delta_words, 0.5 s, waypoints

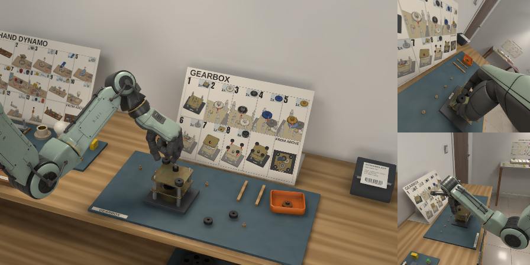R -56 960 1400, 1 100 -1, 97 -1 -23, 15, tips 19 33 148, 20 81 150, 8 54 76, -13 51 68. Camera 1944, 2 53 85, 100 -4 0

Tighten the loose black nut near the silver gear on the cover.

R right 1 down 2 near 1 ccw 42 close 1t500500500i500499500m500500500r500499500
